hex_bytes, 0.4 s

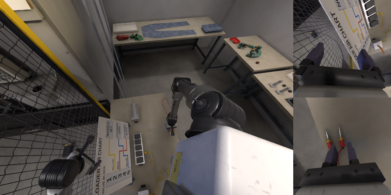R 229 983 207, 4 96 -29, -99 0 -14, 29. L -278 558 -22, -4 98 18, 85 13 -51, 94. Base. Camera 1024, 0 87 49, 100 0 0

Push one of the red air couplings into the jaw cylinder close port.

7D87FD9057FD804809B21800800800800800800000800800800
